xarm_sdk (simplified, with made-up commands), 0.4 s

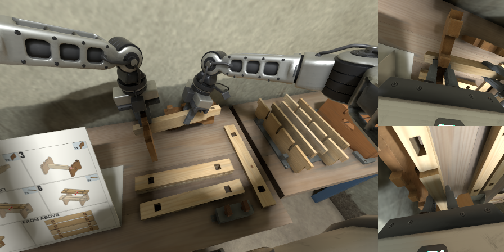R 497 -87 116, -5 41 -91, -100 -10 1, 22. L 483 49 153, 0 0 -100, 10 -99 0, 18. Base. Head -12 50. Camera 116 -16 533, 63 -13 -77, -21 -98 0
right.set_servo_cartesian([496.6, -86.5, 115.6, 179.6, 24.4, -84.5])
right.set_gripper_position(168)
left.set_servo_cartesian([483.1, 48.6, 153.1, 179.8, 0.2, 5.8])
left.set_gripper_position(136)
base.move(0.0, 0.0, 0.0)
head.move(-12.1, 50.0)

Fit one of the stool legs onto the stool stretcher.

right.set_servo_cartesian([496.1, -84.4, 116.6, 179.7, 24.9, -84.4])
right.set_gripper_position(384)
left.set_servo_cartesian([482.8, 47.0, 153.9, 179.4, 0.1, 5.8])
left.set_gripper_position(1)
base.move(-0.2, 0.0, 0.0)
